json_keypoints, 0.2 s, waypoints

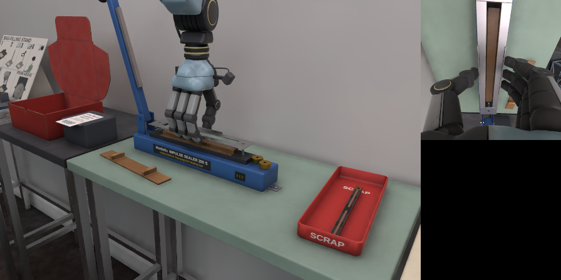R 582 -458 98, 0 0 -100, -98 22 0, 47, tips 0 -37 176, 30 34 178, 0 34 178, -30 34 178. Base. Camera -168 -847 382, 85 40 -35, 43 -90 0
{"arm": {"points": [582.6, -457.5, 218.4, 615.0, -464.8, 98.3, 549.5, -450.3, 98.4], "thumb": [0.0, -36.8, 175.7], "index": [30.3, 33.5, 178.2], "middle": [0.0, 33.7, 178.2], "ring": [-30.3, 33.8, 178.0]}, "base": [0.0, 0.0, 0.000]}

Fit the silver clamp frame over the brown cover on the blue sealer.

{"arm": {"points": [582.6, -457.7, 212.1, 608.0, -463.4, 92.1, 556.6, -452.1, 92.2], "thumb": [0.0, -24.9, 172.8], "index": [30.3, 27.3, 176.9], "middle": [0.0, 27.4, 176.7], "ring": [-30.3, 27.1, 176.8]}}
